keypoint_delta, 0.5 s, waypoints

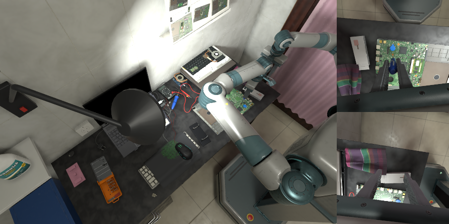R 545 982 787, 0 100 0, 64 0 -77, 61. L 420 1012 645, 0 100 -1, -61 -1 -79, 19. Base. Camera 1131, -5 88 47, 100 5 0

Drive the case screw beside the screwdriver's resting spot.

R500501500500500500500500500 L497503498506501537496500462 B500500500
